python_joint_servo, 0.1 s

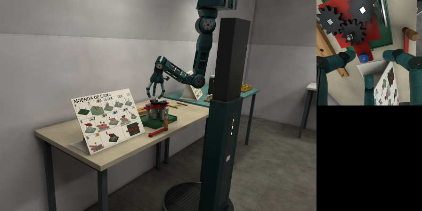R joints -49 -2 124 -44 -110 -106, 325 167 211, 9 8 -99, -74 68 -1, 56, tips 0 -37 152, 31 18 152, -31 18 152. Torso joints 838. Base. Camera -721 1325 576, 63 -73 -27, -75 -66 4
arm.servo_j([-0.853, -0.041, 2.169, -0.769, -1.914, -1.855])
arm.gripper.move(0.056)
arm.move_thumb(0.000, -0.037, 0.152)
arm.move_index(0.031, 0.018, 0.152)
arm.move_middle(-0.031, 0.018, 0.152)
torso.move(0.838)
base.move(0.000, 0.000, 0.000)

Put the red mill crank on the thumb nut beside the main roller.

arm.servo_j([-0.995, -0.061, 2.096, -0.758, -1.969, -1.528])
arm.gripper.move(0.057)
arm.move_thumb(0.000, -0.037, 0.153)
arm.move_middle(-0.031, 0.018, 0.153)
